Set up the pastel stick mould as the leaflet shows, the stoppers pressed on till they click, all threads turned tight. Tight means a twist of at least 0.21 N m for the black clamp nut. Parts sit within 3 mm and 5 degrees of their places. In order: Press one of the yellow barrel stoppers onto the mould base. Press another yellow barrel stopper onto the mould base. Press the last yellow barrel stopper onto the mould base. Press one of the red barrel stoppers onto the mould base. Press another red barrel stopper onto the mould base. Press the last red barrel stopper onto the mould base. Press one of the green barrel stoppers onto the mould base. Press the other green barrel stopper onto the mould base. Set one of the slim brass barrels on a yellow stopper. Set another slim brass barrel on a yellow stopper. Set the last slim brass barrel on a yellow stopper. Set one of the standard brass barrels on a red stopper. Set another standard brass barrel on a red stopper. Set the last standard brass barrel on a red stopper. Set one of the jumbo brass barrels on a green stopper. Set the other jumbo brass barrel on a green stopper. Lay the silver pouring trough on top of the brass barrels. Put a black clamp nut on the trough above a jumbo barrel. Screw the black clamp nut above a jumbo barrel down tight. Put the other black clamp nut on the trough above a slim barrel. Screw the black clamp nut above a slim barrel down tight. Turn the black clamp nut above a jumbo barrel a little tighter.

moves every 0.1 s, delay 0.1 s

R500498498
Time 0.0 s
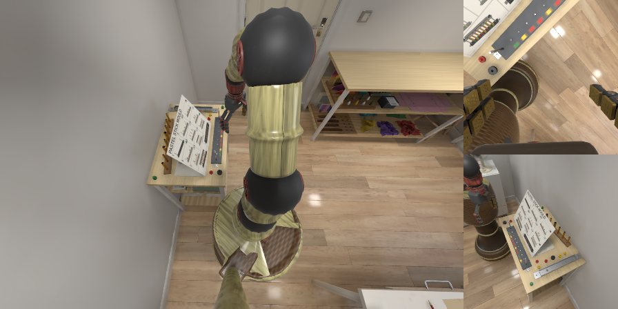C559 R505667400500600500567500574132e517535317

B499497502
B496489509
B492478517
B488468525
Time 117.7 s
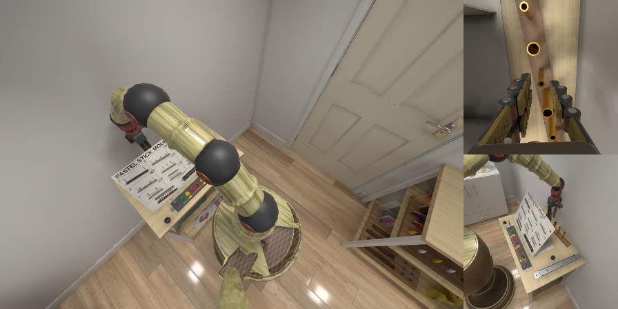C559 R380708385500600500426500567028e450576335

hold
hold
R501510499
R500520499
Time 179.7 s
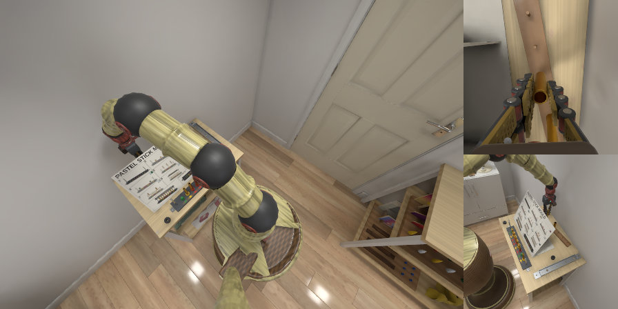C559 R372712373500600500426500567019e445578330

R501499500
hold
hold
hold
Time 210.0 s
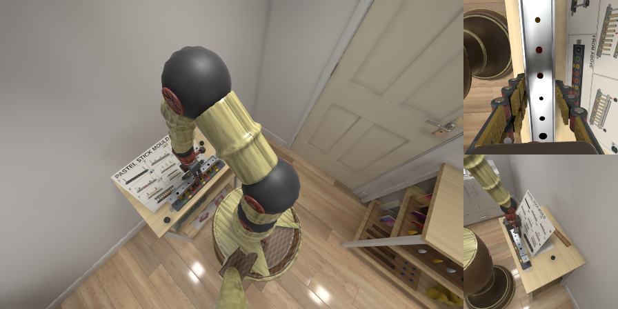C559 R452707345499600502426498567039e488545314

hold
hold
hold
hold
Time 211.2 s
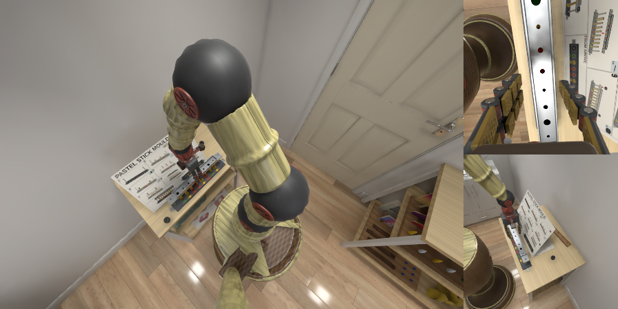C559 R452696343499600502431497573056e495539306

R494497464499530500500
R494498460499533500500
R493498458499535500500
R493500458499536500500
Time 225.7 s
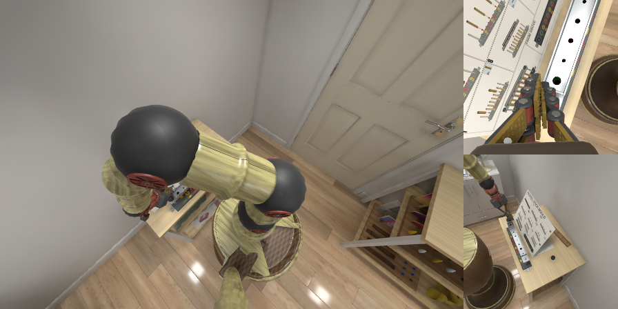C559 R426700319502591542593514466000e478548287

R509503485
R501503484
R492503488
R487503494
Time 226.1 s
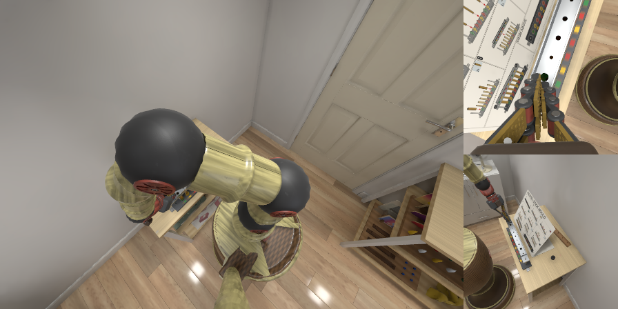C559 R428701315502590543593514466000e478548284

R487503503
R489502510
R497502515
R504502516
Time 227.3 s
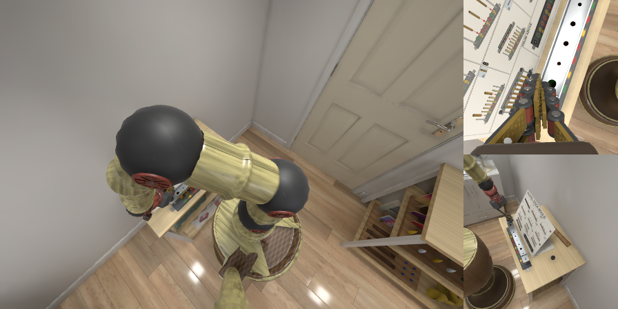C559 R427701320502590543593514466000e478548287

R509502485
R501502483
R492502488
R487502494
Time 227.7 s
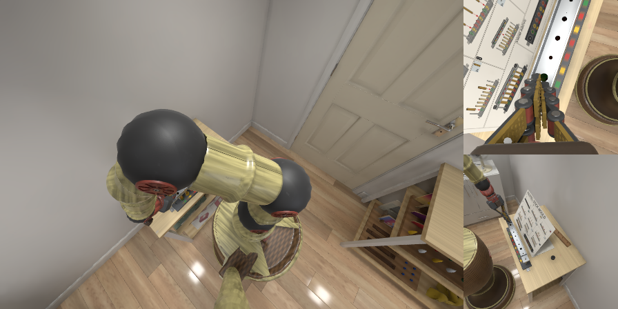C559 R428701315502590543593514466000e479548284

R486502504
R489502511
R497502515
R505502516
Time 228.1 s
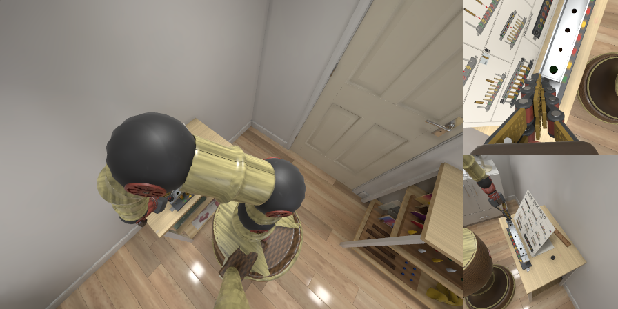C559 R423701315503590543593514466000e475549285

R513502512
R517502507
R514502503
R509502501
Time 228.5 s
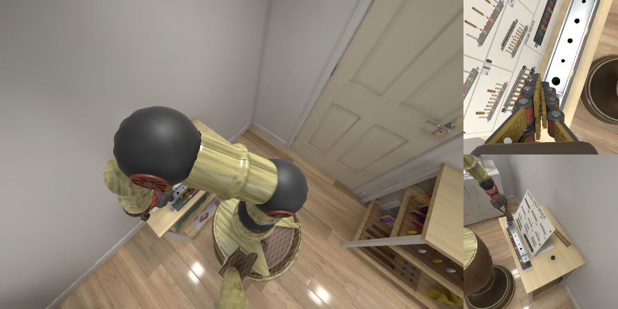C559 R426701320502591542593514466000e478548287

hold
hold
R508501495
R511502490
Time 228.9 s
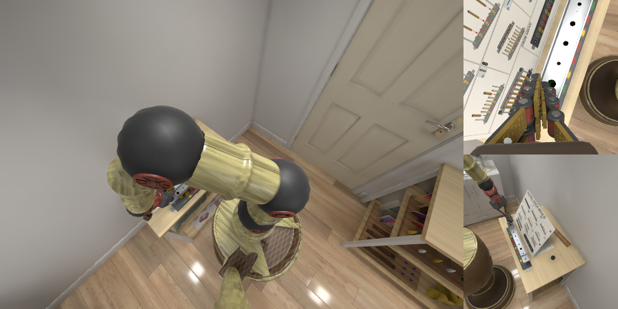C559 R427701320502590543593514466000e479548287

R508502485
R501502484
R493502488
R488502493
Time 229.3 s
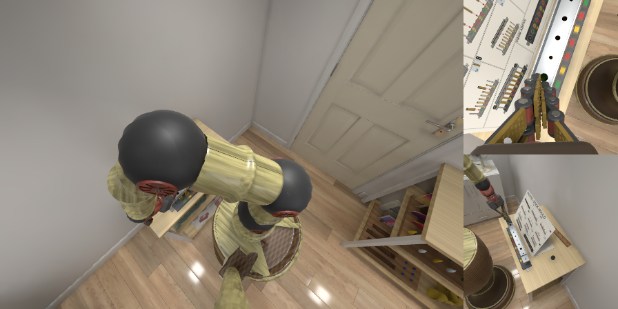C559 R428701315502590543593514466000e479548284

R487502501
R489502508
R494502514
R501502516
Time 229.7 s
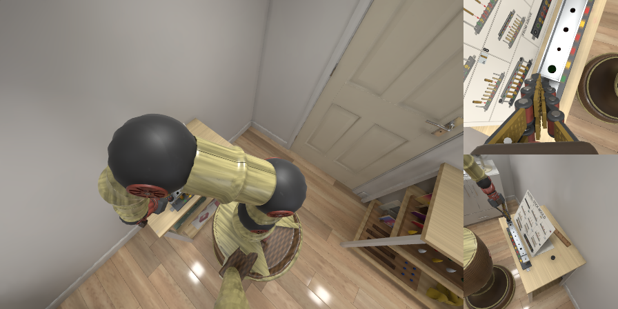C559 R423701315503590543593513466000e476549285

R510502514
R516502509
R519502502
R518502495
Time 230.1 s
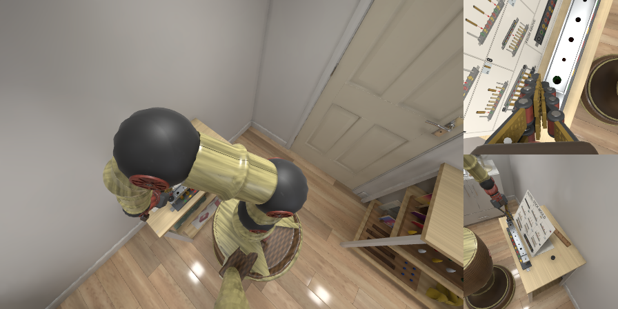C559 R425701319502591542593514466000e478549287

R513501494
R506499497
R502495499
R501490500
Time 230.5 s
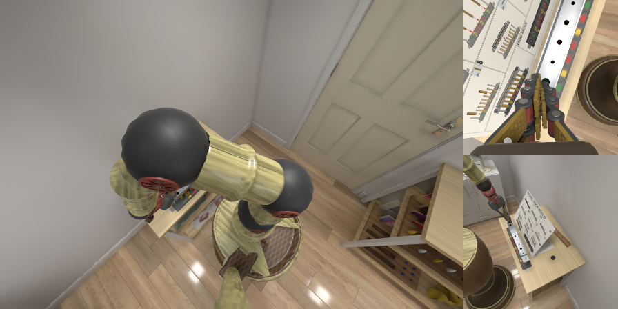C559 R429701318502590543593514466000e480548286

R503484504499498500500
R507481511498495500540
R515484527496488500540
R523492542495482499540
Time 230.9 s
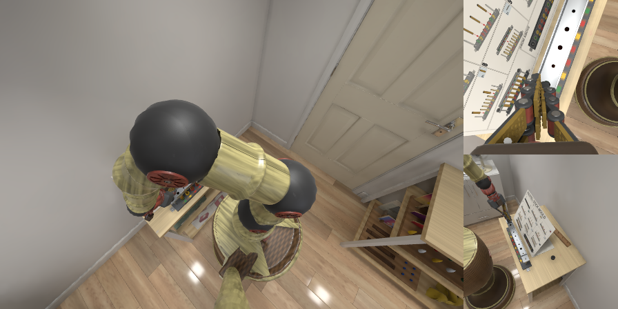C559 R430696320501591542594514469000e486545287

R528497550494478499540
R528498551494477499540
R526498550495477498540
R525499548496478498536
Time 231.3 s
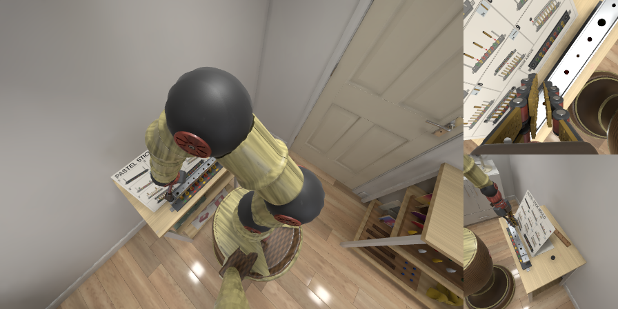C559 R439694338491594532599511496012e495540295

R519499536498483498500
R514499523499489498500
R509498514500493498500
R508498513499494499500
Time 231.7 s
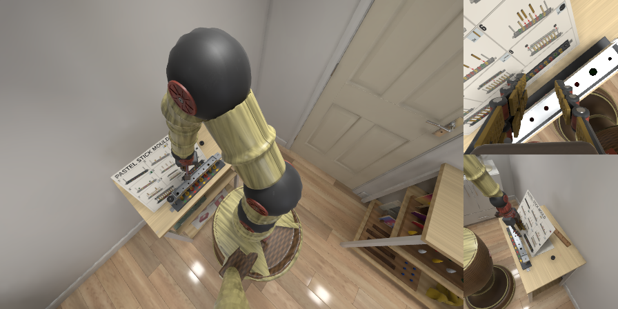C559 R447695353485596525597510520047e494535305

R508499513499494499500
R508500514499494499500
R508500514499494499500
R509499514499494499500
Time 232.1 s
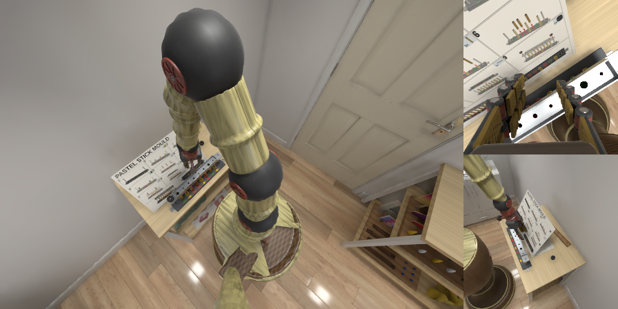C559 R450695358485596522595509529048e492533313

R509500515499494499500
R510500515499493499500
R510500515498493499500
R509500516498493500500
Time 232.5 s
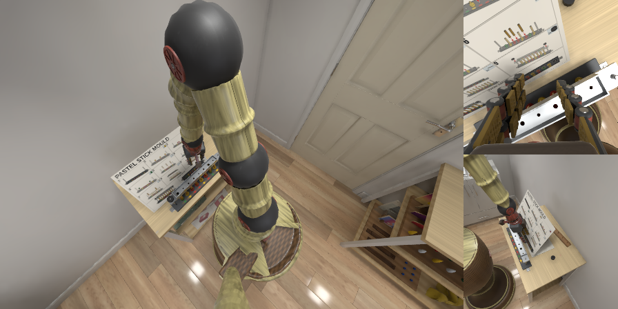C559 R454696364485597519593507537048e492533318

R509501515499493500500
R510502515499492499500
R516504524498488498500e506510519
R524509537497482497500
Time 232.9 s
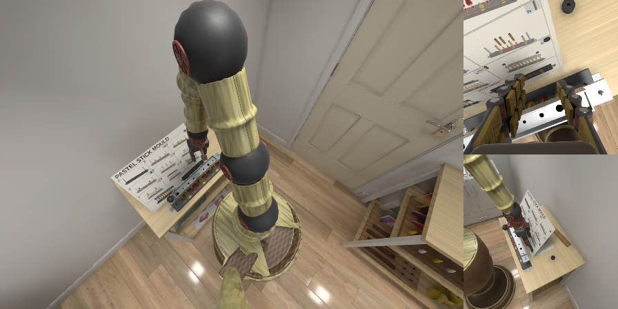C559 R457696370484597516589507546048e494535322

R529514546497478496500
R527515550498477495500
R517520549498476494500
R504525548499475494500
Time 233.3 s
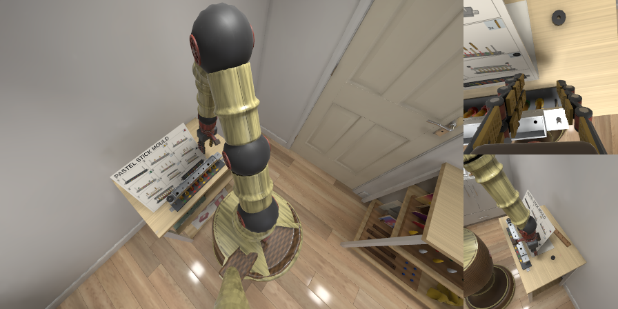C559 R466700387486599507572506569048e497541337

R488530543500476494500
R476532537500478494500
R468532530501479494500
R465531527501479494500
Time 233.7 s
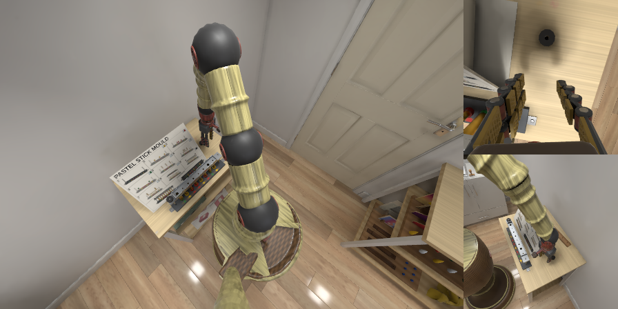C559 R464712405492600500546504589048e491555354

R469527521502483496500
R477520514502488497500
R487511506502493499500
hold
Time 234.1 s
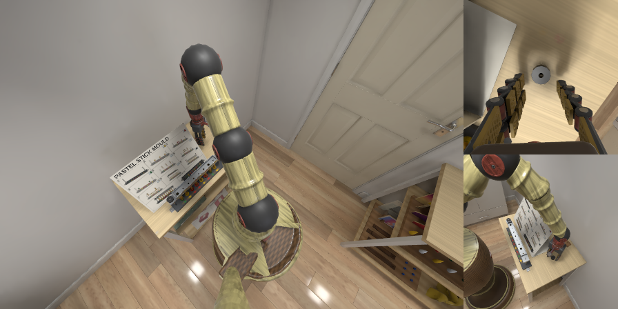C560 R453724415500600499523501597048e481569362

hold
hold
hold
R499499499
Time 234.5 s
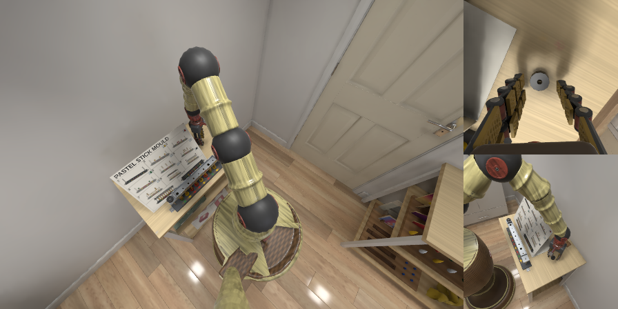C559 R451725416499600500521500598048e480570362

R498499499
R498498498
R498498498
hold
